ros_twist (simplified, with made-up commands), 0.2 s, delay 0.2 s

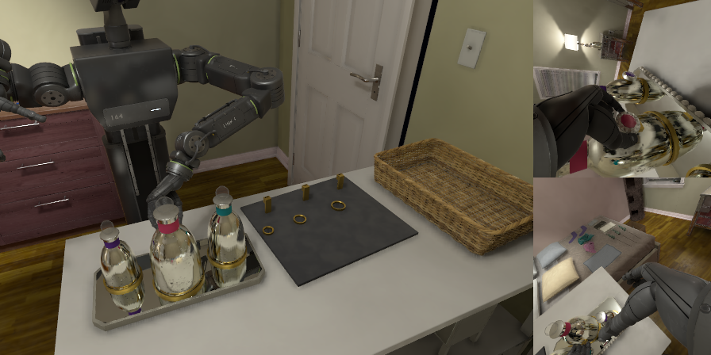R 443 -268 376, 55 57 -61, 44 -82 -37, 81, tips 13 -10 103, 18 89 104, 3 90 105, -11 90 102, -24 88 86. L 532 -46 125, 59 -7 -81, 13 99 1, 24, tips 13 -13 104, 13 -61 105, 5 -37 53, -9 -35 47, -18 -35 43. Base. Camera 1203 -150 673, -73 41 -55, 49 87 0

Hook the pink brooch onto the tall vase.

right_twist: {linear: {x: 0.000, y: 0.000, z: 0.000}, angular: {x: 0.00, y: 0.00, z: 0.00}}
right_gripper: {position: 0.081}
right_thumb: {thumb_x: 0.000, thumb_y: 0.000, thumb_z: 0.000}
right_index: {index_x: 0.000, index_y: 0.000, index_z: 0.000}
right_middle: {middle_x: 0.000, middle_y: 0.000, middle_z: 0.000}
right_ring: {ring_x: 0.000, ring_y: 0.000, ring_z: 0.000}
right_little: {little_x: 0.000, little_y: 0.000, little_z: 0.000}
left_twist: {linear: {x: 0.002, y: 0.003, z: -0.040}, angular: {x: 0.00, y: 0.00, z: 0.00}}
left_gripper: {position: 0.009}
left_thumb: {thumb_x: 0.000, thumb_y: 0.000, thumb_z: 0.000}
left_index: {index_x: 0.000, index_y: 0.000, index_z: 0.000}
left_middle: {middle_x: 0.000, middle_y: 0.000, middle_z: 0.000}
left_ring: {ring_x: 0.000, ring_y: 0.000, ring_z: 0.000}
left_little: {little_x: 0.000, little_y: 0.000, little_z: 0.000}
cmd_vel: {linear: {x: 0.000, y: 0.000}, angular: {z: 0.00}}
